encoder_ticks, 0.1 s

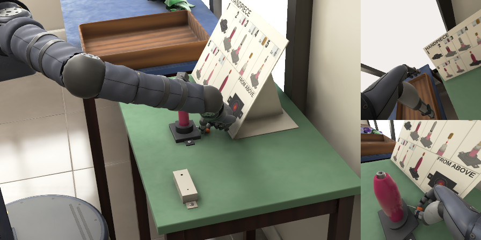R joints 88 75 -115 80 145 -45 -41, 508 -405 14, -18 43 -89, 92 39 0, 1, tips 16 34 124, 16 56 125, 7 44 66, -10 42 58, -22 41 53. L joints 115 15 -82 97 79 -96 80, 508 -23 334, 0 0 -100, -100 0 0, 96, tips 15 12 123, 21 -106 124, 4 -106 125, -13 -107 122, -28 -104 102. Torso joints 605. Base. Camera -37 -1609 822, 31 80 -51, 92 -39 -6
3053,2903,744,2957,3703,1539,1581,1,16,34,124,16,56,125,7,44,66,-10,42,58,-22,41,53,3356,2221,1112,3149,2946,958,2961,96,15,12,123,21,-106,124,4,-106,125,-13,-107,122,-28,-104,102,605,0,0,2048

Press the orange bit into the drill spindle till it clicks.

3056,2905,744,2959,3699,1537,1586,0,16,44,121,18,47,121,7,45,64,-10,43,56,-22,42,51,3356,2221,1112,3149,2946,958,2961,96,15,12,123,21,-106,124,4,-106,125,-13,-107,122,-28,-104,102,605,0,0,2048
